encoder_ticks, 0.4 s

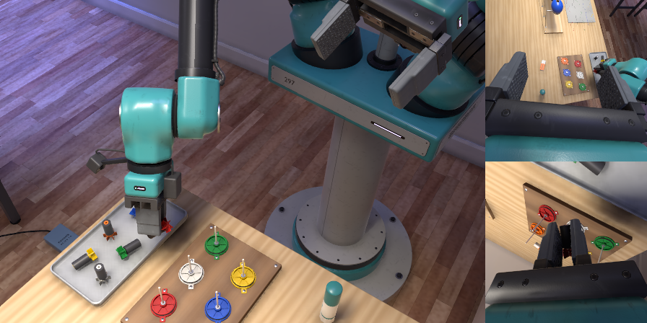R joints -19 51 92 -31 21 101, 741 -14 101, 35 25 -90, -77 -47 -42, 15. L joints -8 4 119 -90 8 -106, 617 242 473, 85 -16 -51, -17 -98 3, 94. Camera 1012 425 769, -52 -45 -72, -66 76 0
1832,2633,3096,1699,2291,3195,15,1952,2090,3401,1025,2143,836,94

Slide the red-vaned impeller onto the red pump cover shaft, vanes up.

1849,2674,2945,2147,2332,3134,0,1953,2090,3401,1025,2143,836,94
